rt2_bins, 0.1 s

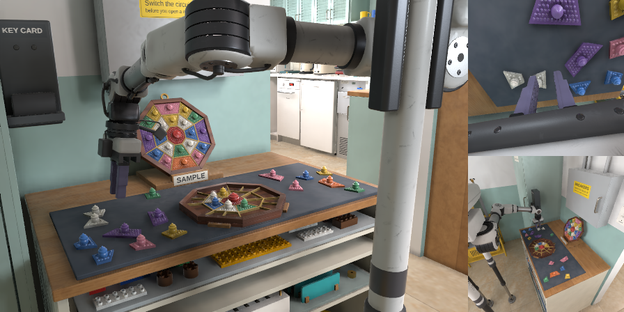R 567 513 84, -5 16 -99, -95 -31 0, 25. Base. Camera -309 513 365, 93 -29 -24, -30 -95 -3

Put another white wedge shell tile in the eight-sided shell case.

0 130 141 127 131 129 132 196 128 128 128
